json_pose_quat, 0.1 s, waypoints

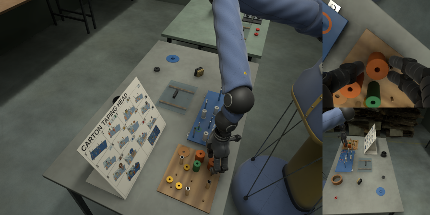R 577 250 58, -1 1 -100, -25 97 1, 42, tips 0 -33 176, 15 31 178, -15 32 178. Base. Camera 760 756 903, 5 -69 -73, -100 -8 0
{"arm": {"position": [0.577, 0.250, 0.058], "rotation": [0.002, 0.126, -0.992, -0.003], "gripper": 0.042, "thumb": [0.000, -0.033, 0.176], "index": [0.015, 0.031, 0.178], "middle": [-0.015, 0.032, 0.178]}, "base": [0.000, 0.000, 0.000]}

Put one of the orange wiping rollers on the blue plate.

{"arm": {"position": [0.577, 0.249, 0.059], "gripper": 0.033, "thumb": [0.000, -0.029, 0.176], "index": [0.015, 0.026, 0.178], "middle": [-0.015, 0.027, 0.178]}, "base": [0.000, 0.000, 0.001]}
